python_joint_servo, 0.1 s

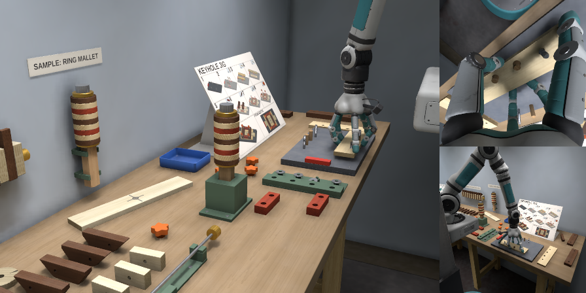R joints 39 34 130 -2 17 -37, 352 -238 883, -2 0 -100, 100 0 -2, 58, tips 0 -38 147, 101 -34 138, 21 30 146, -21 30 146, -101 -33 138. Torso joints 777. Base. Camera 129 1112 1309, 42 -85 -32, -90 -44 -1
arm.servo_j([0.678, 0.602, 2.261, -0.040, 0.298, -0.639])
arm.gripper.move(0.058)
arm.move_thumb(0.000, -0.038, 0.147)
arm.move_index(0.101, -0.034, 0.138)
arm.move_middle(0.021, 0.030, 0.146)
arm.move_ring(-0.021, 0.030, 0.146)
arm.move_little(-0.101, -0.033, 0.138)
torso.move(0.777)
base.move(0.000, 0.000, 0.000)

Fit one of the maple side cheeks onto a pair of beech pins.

arm.servo_j([0.678, 0.630, 2.254, -0.042, 0.274, -0.636])
arm.gripper.move(0.043)
arm.move_thumb(0.000, -0.009, 0.133)
arm.move_index(0.096, -0.031, 0.142)
arm.move_middle(0.021, 0.006, 0.137)
arm.move_ring(-0.021, 0.007, 0.138)
arm.move_little(-0.096, -0.031, 0.142)
